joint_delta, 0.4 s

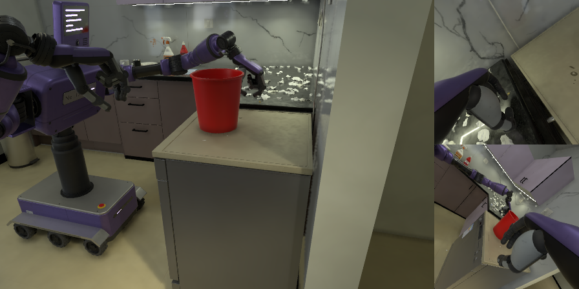R joints 95 59 -23 93 110 -91 -31, 758 -472 1076, 30 25 -92, 33 88 35, 36, tips 26 51 217, 41 113 219, 11 113 219, -17 70 115, -37 68 104. L joints 115 24 -68 56 62 -83 32, 1103 314 895, -3 -1 -100, -100 -6 4, 15, tips 29 -53 196, 30 -113 198, 11 -77 130, -17 -70 116, -37 -69 104. Torso joints 131. Camera 1384 -1311 1347, -26 87 -42, 96 28 -2

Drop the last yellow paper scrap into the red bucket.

R500500500499502499500501t500500500i500500500m500501500r499500499l500500500 L495460497418463561480506t500504500i499496500m500500500r500499499l500500500
